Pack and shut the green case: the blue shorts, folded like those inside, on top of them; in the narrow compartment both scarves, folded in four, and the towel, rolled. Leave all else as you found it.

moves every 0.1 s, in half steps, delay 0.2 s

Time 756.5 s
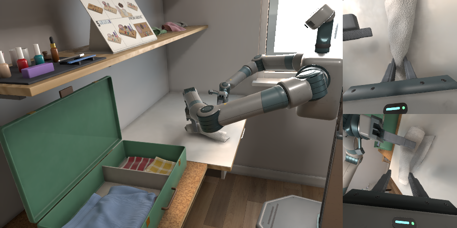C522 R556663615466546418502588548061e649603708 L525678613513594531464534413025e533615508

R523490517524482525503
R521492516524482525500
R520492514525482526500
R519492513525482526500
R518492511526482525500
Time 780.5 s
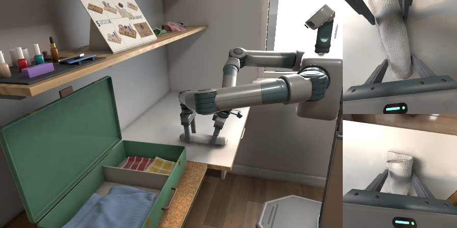C522 R547682584478595524461514409074e592577637 L516683594508599511461514409084e529594506

L503500500500500500492
R503502497500500500492 L501500502
L503500503500500500492
R503502497501500502492
R502500499 L504500502500500500492
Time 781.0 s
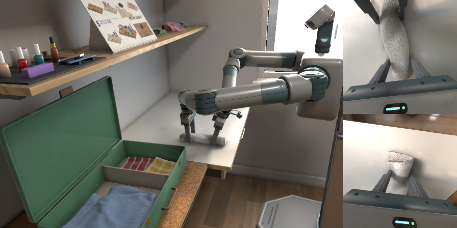C522 R547682584478595524461514409059e591578637 L516683594509599512462514409060e529594506

R502500499500500500496
L503498500500500500494
R503498500500500500493
L501498502500500500494
hold
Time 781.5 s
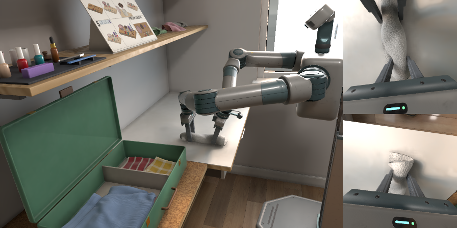C522 R547682583478595524461514409040e591578636 L516683595509599512462514409047e529595507

L504500502500500500497
R501500502
hold
L503498500
hold
R503498500
